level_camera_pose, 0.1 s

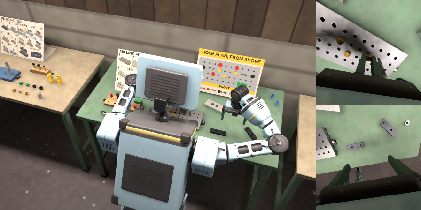R 380 1284 1074, -1 100 -1, 95 0 -31, 110. L 118 1407 1261, 0 100 0, 100 0 -7, 16. Base. Camera 1468, -3 73 68, 100 4 0
R595821519499600499595500469110 L530852565500600500600500493016 B500500500

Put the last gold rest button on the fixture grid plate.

L530852565500600500600500493000
